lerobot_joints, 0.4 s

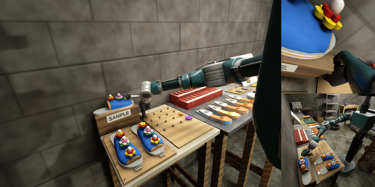R joints 71 10 -88 55 39 -64 74, 719 -10 25, 0 0 -100, 96 -28 0, 2, tips 15 35 124, 16 58 125, 7 44 70, -10 40 62, -21 39 56. Torso joints 723. Base. Camera 39 289 419, 87 -38 -32, -42 -90 -10
{"j1.pos": 70.9, "j2.pos": 10.0, "j3.pos": -88.0, "j4.pos": 54.7, "j5.pos": 38.5, "j6.pos": -63.8, "j7.pos": 74.4, "grip.pos": 2, "thumb_x.pos": 15.2, "thumb_y.pos": 34.5, "thumb_z.pos": 124.1, "index_x.pos": 16.5, "index_y.pos": 58.1, "index_z.pos": 125.3, "middle_x.pos": 6.7, "middle_y.pos": 43.9, "middle_z.pos": 69.7, "ring_x.pos": -9.8, "ring_y.pos": 40.1, "ring_z.pos": 61.7, "little_x.pos": -20.8, "little_y.pos": 39.5, "little_z.pos": 56.1, "t1.pos": 722.6, "forward.pos": 0.0, "left.pos": 0.0, "turn_left.pos": 0.0}

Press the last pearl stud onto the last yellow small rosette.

{"j1.pos": 71.1, "j2.pos": 10.2, "j3.pos": -87.9, "j4.pos": 55.1, "j5.pos": 38.6, "j6.pos": -64.1, "j7.pos": 74.3, "grip.pos": 1, "thumb_x.pos": 16.2, "thumb_y.pos": 45.6, "thumb_z.pos": 121.2, "index_x.pos": 17.8, "index_y.pos": 48.1, "index_z.pos": 121.2, "middle_x.pos": 6.7, "middle_y.pos": 44.1, "middle_z.pos": 65.7, "ring_x.pos": -9.8, "ring_y.pos": 40.1, "ring_z.pos": 58.7, "little_x.pos": -20.9, "little_y.pos": 40.0, "little_z.pos": 53.1, "t1.pos": 722.5, "forward.pos": 0.0, "left.pos": -0.1, "turn_left.pos": 0.0}
